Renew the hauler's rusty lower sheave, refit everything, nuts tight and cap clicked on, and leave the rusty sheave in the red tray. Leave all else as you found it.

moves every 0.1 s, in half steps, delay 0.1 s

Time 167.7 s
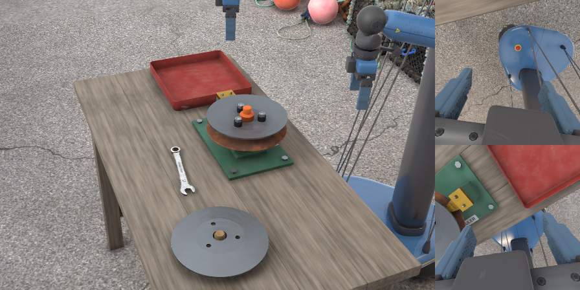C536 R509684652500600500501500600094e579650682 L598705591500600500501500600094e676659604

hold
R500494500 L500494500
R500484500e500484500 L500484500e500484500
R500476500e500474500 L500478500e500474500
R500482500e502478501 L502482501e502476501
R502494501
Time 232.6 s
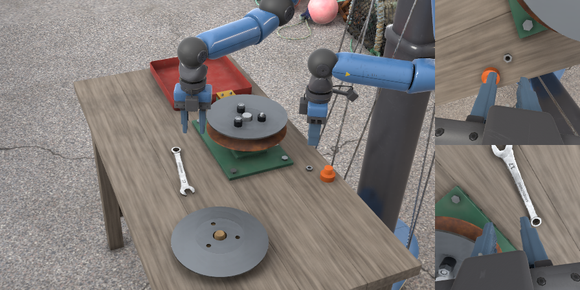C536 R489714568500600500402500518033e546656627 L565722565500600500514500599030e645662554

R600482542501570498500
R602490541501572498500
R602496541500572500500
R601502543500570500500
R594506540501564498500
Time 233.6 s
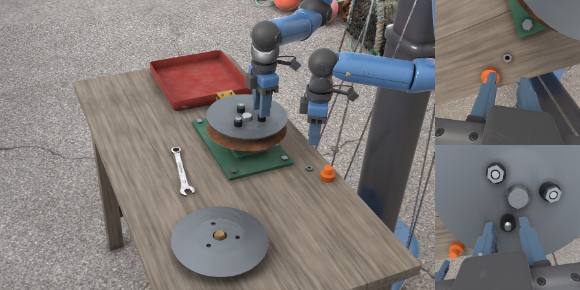C536 R531716586500600500465500594033e573667654 L565722565500600500514500599030e645662554

R500518500
R500504500
hold
hold
hold
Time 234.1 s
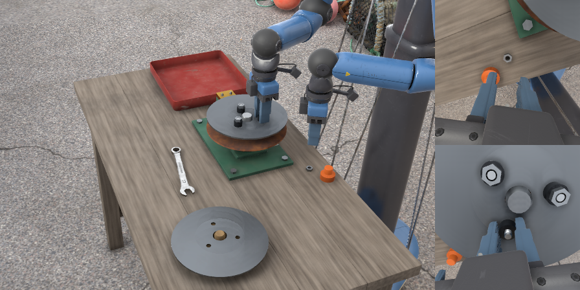C536 R531719586500600500466500594023e573667654 L565722565500600500514500599030e645662554

hold
hold
R500480500
R501462503 L499498502500504500500
R502460510 L492490507500520500500
R502468521 L481482515500540500500
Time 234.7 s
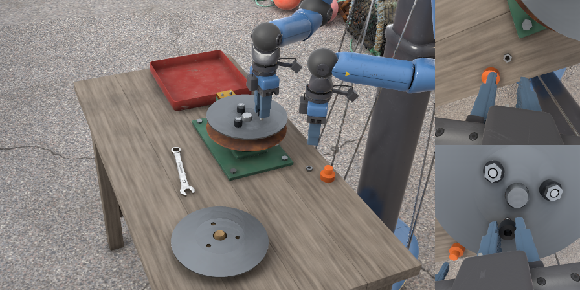C536 R532713587500600499465501594023e573667654 L564721565500600500521500598030e644662554

R506478546 L468474522500564500500
R510486573500498500500 L459466528500584500500
R511494591500496500500 L453464534500592500500
R512500599500496500500 L450470535500594500500
R512510594502496501500 L448476536500596500500
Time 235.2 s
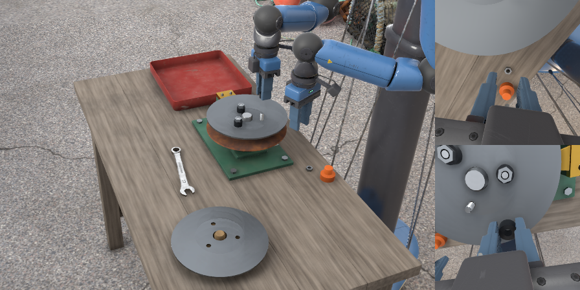C536 R534710607500600499463501593023e584666668 L553713573500600500583500556030e630666555

R511520587502496501500 L447482538500596500500
R511534580 L445488537500594500500
R509550574502498501500 L445492537500596500500
R507566564502496501500 L445494537500596500500
R506576557500496500500 L444496539500596500500
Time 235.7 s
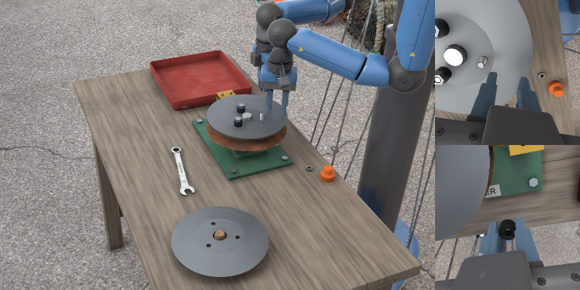C536 R536721628500600499460501592023e600661676 L538710583500600500595499468030e612667559

R506584550500496500500 L442498538502596501500
R507586544 L442500538502596501500
R506576532502498501500 L444504539500594500500
R502562521 L447506538500592500500
R501546512500498500500 L455510531502580501500
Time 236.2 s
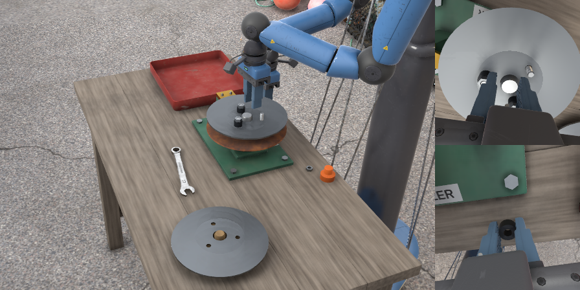C536 R537743639500600500458500591023e606660673 L522711594501600499533499406030e595664566

R501532503 L466514523502564501500
R501514498 L483520511501538503500
R500502500500500500510 L495524504501514503470
L500516500500504500500
L501504498
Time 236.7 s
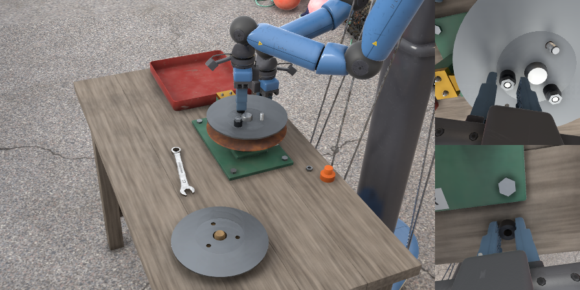C536 R537747639501600500457501591023e605661672 L517716597500600500501500400030e591663568

R501500498
hold
hold
hold
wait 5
L499500497500450500500
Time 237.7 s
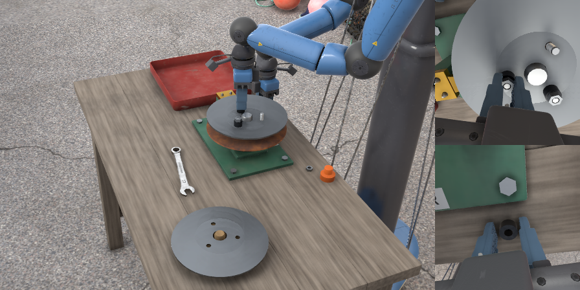C536 R538747639501600500457501591033e605661672 L517716597500600500501500400016e591663568

L499500497500402500500
L499500497500386500500
L499500497500386500500
L501500498500384500500
L501500498498384499500
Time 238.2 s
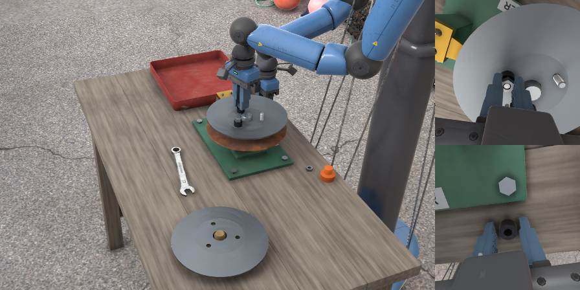C536 R538747639501600500457501591033e605661672 L517716597500600500579500439016e591663568

L501500498498384499500
L501500498500384500500
L501500498500384500500
L501500498498386499500
L501500498498384499500
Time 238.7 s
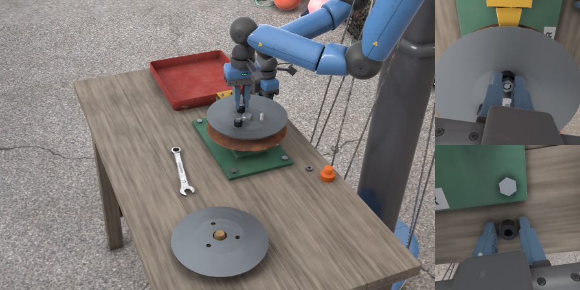C536 R537747639501600500457501591033e605661672 L517716597500600500590500543016e591663568

L501500498500384500500
L501500498501386498500
L501500498501386498500
L501500498500386500500
L501500498500386500500
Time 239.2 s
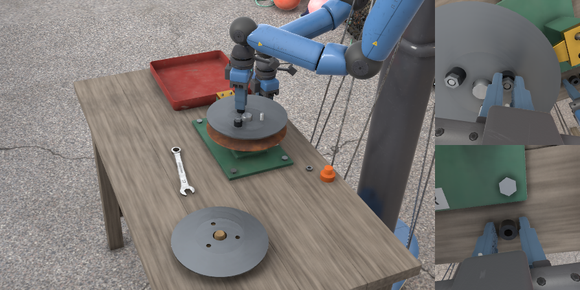C536 R537747639501600500457501591033e605661672 L517716597500600500503500600016e591663568

L501500498500386500500
L503500499500384500500
L503500499500384500500
L503500499501386498500
L501500498500386500500
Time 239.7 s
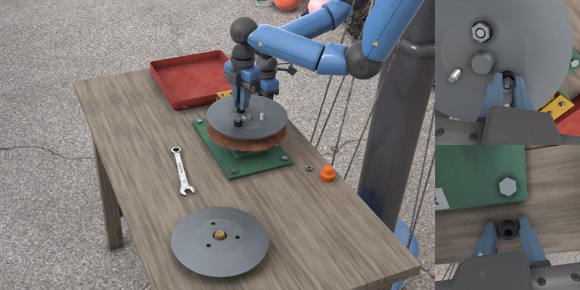C536 R537747639501600500457501591033e605661672 L517716597500600500412500548016e591663568

L500500500500386500500
L500500500500386500500
L500500500500386500500
L500500500500384500500
L500500500500392500511
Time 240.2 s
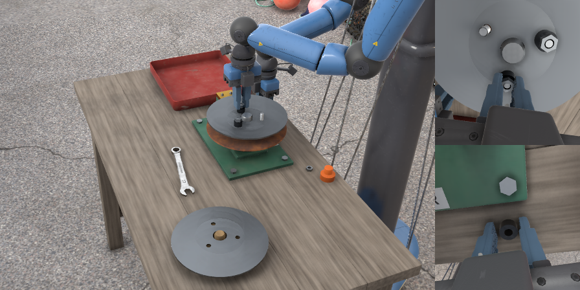C536 R538747639501600500457501591033e605661672 L517716597500600500417500444016e591663568

L500500500500434500500
hold
hold
L500500500500500500500
hold
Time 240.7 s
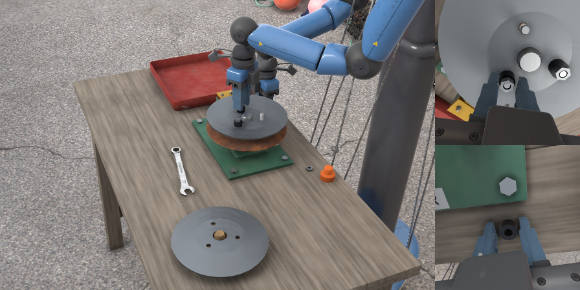C536 R538747639501600500457501591033e605661672 L517716597500600500445500416027e591663568

L500498500500508500500
L500498500500548500500
L500500500500592500500
L500500500500610500500
L500500500500614500500
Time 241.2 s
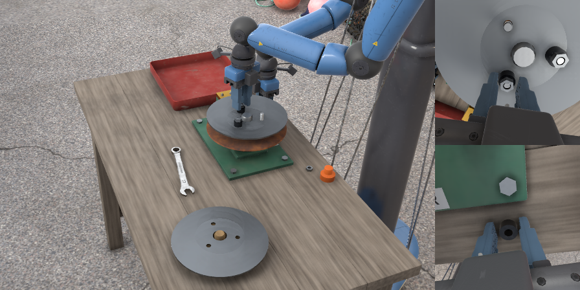C536 R538747639501600500457501591033e605661672 L517716597500600500413500450027e591663568

L500500500500614500500
L500500500500614500500
L500498500500614500500
L500498500500614500500
L500500500500614500500
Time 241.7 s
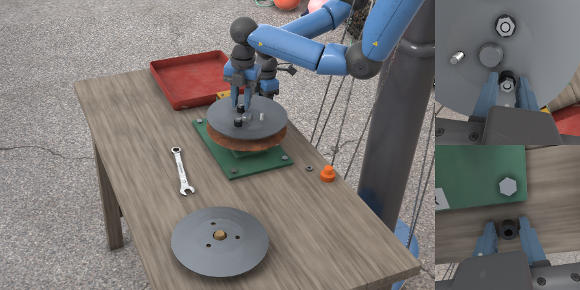C536 R538747639501600500457501591033e605661672 L517716597500600500416500554027e591663568

L500500500500614500500
L501500498500614500500
L501500498500614500500
L500500500500614500500
L500500500500614500500
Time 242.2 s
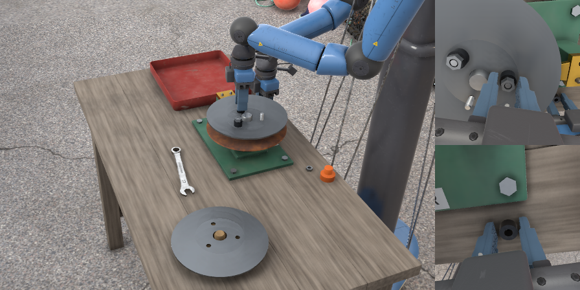C536 R538747639501600500457501591033e605661672 L517716597500600500508500600027e591663568

L502498501500614500500
L502498501500614500500
L500500500500614500500
L500500500500614500500
L500500500500614500500
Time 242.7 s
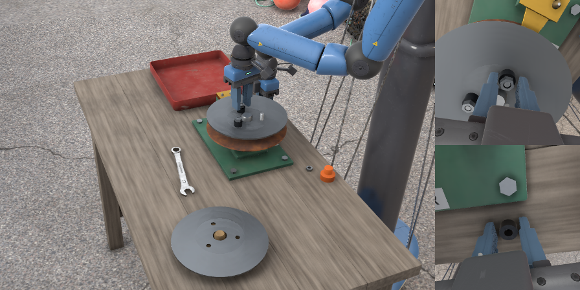C536 R538747639501600500457501591033e605661672 L517716597500600500592500539027e591663568

L500500500500616500500
L500500500500614500500
L500498500500614500500
L500498500500614500500
L500500500502606501473
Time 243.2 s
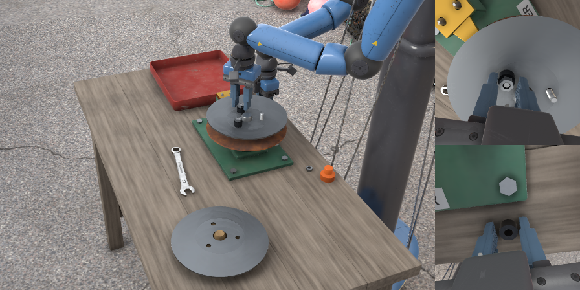C536 R538747639501600500457501591033e605661672 L517716597501600500577499436027e591663568

L500500500502566501500
hold
hold
hold
hold
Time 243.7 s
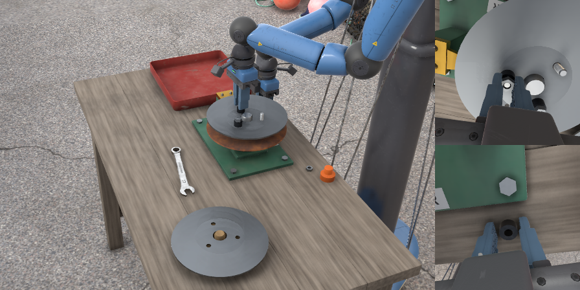C536 R537747639501600500457501591033e605661672 L517716597500600500545500411016e591663568

L501500498500492500500
L501500498498452499500
L501500498498410499500
L501500498500390500500
L501500498498386499500
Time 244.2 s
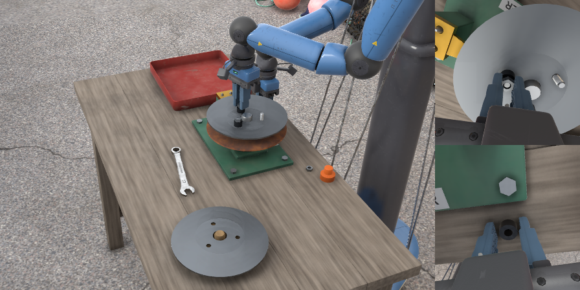C536 R538747639501600500457501591033e605661672 L517715597500600500581500441016e591663568

L501500498498386499500
L501500498500386500500
L501500498500386500500
L501500498498384499500
L501500498500386500500
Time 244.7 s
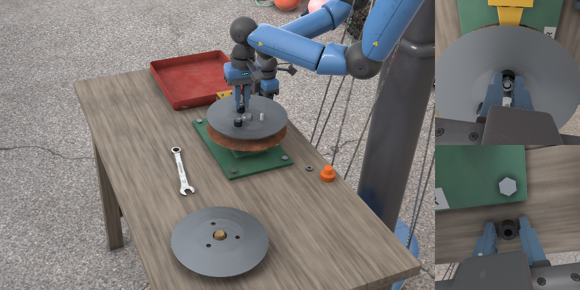C536 R538747639501600500457501591033e605661672 L517715597500600500594500534016e591663568

L501500498500386500500
L501500498501386498500
L501500498501386498500
L501500498500386500500
L501500498500386500500
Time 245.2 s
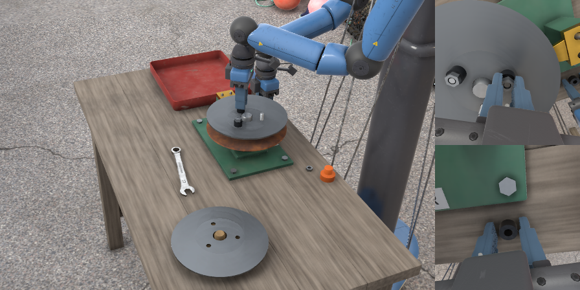C536 R538747639501600500457501591033e605661672 L517715597500600500502500600016e591663568

L501500498501386498500
L501500498501386498500
L501500498500386500500
L501500498498386499500
L501500498499386497500
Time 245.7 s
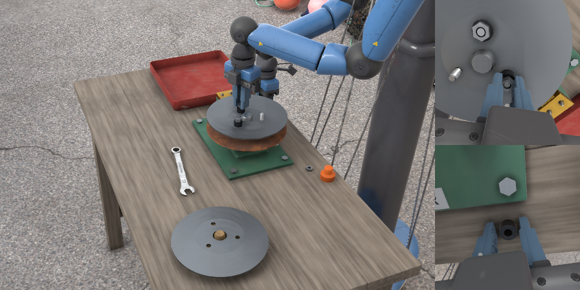C536 R537747639501600500457501591033e605661672 L517715597499600500412499548016e591663568

L501500498500386500500
L501500498500386500500
L501500498500386500500
L501500498498386499500
L501500498498394499511
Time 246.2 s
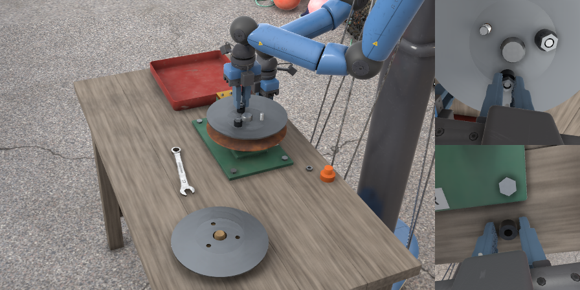C536 R537747639501600500457501591033e605661672 L517715597499600500417500444016e591663568

L501500498500434500500
hold
L501500498500496500500
hold
hold
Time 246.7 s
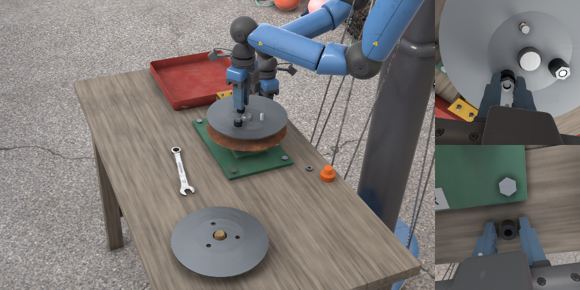C536 R537747639501600500457501591033e605661672 L517715597500600500446500416027e591663568

hold
hold
hold
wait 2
L499500502
hold
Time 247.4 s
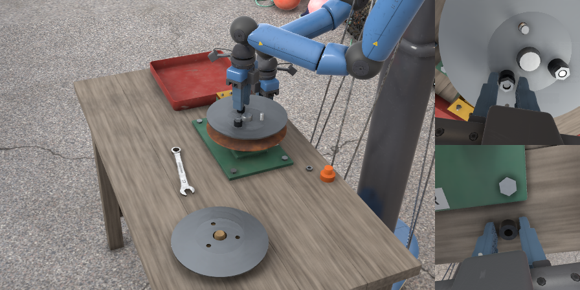C536 R538747639501600500457501591033e605661672 L517715597500600500446500416027e591663568

hold
hold
L500498500500548500500
L500498500500598500500
L500500500500614500500
L503500499500614500500
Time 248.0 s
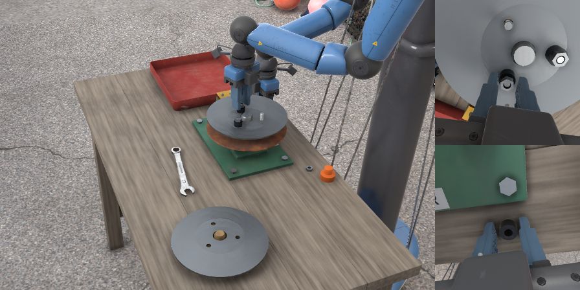C536 R538747639501600500457501591033e605661672 L517715597500600500413500450027e591663568

L502500501500614500500
L500500500500614500500
L500500500500614500500
L500500500500614500500
L500500500500614500500
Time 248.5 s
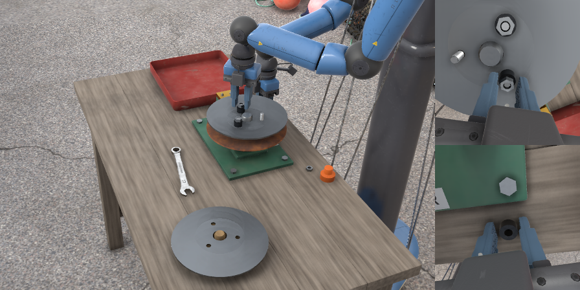C536 R538747639501600500457501591033e605661672 L517715597500600500416500554027e591663568

L500498500500614500500
L500498500500614500500
L500500500500614500500
L500500500500614500500
L500500500500614500500
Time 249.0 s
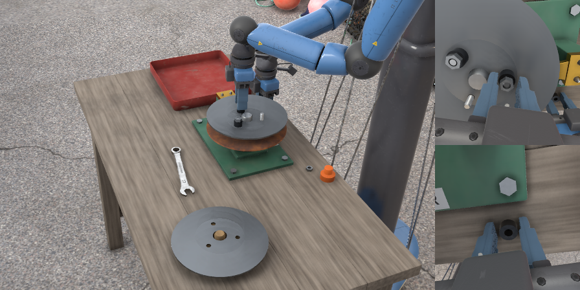C536 R538747639501600500457501591033e605661672 L517715597500600500509500600027e591663568

L500500500500614500500
L500500500500614500500
L500498500500614500500
L500498500500614500500
L500500500500614500500
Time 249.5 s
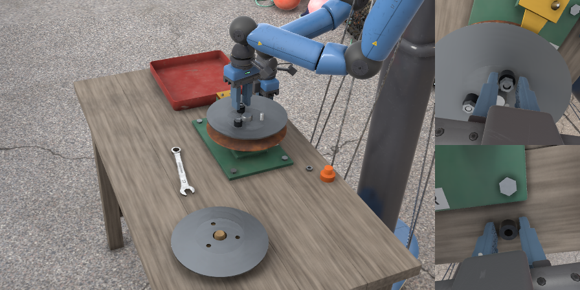C536 R538747639501600500457501591033e605661672 L517715597500600500592500538027e591663568

L501500498500614500500
L500500500500614500500
L500500500500614500500
L500500500500614500500
L500498500500606500473
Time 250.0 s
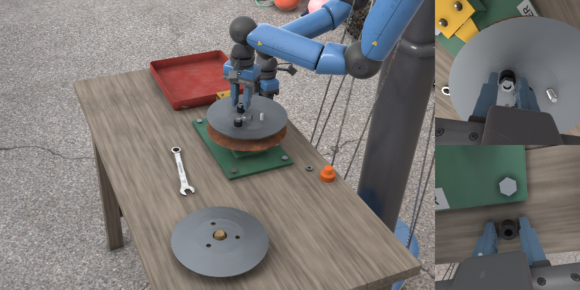C536 R538747639501600500457501591033e605661672 L517715597500600500577499436027e591663568

L500498500500566500500
hold
hold
hold
hold
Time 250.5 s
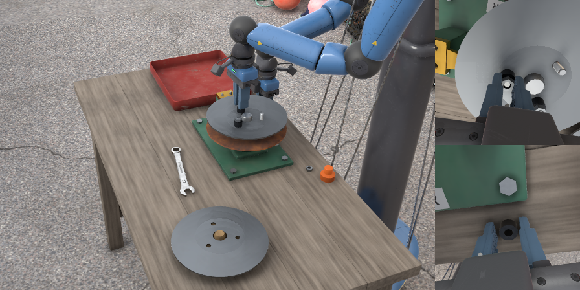C536 R538747639501600500457501591033e605661672 L517715597500600499545499411016e591663568

L502500501502492501500
L502500501502452501500
L502500501500408500500
L502500501500390500500
L502500501500386500500
